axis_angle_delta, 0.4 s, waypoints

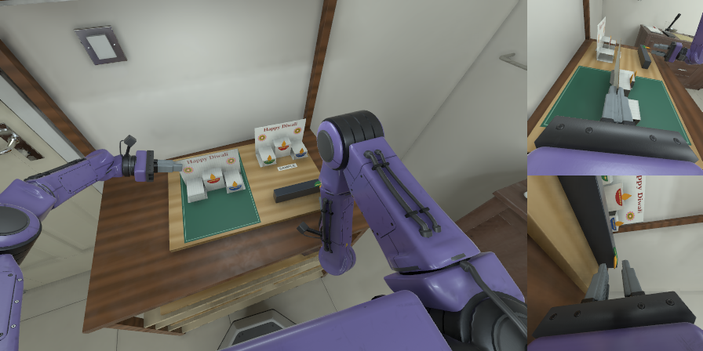R 445 -315 69, 95 -30 -13, 14 1 99, 26. L 648 137 133, 3 -94 -34, -100 -3 0, 0. Base. Head -15 51. Camera 123 -19 665, 61 -16 -78, -26 -97 0

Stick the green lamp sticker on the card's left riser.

right position: 2.6 -0.8 -0.1; rotation: 0.29 0.96 -0.03 0.1
left position: 0.0 0.0 -0.1; rotation: 0.90 0.42 -0.12 0.2; gripper: 0.0
head: 0.1 0.0
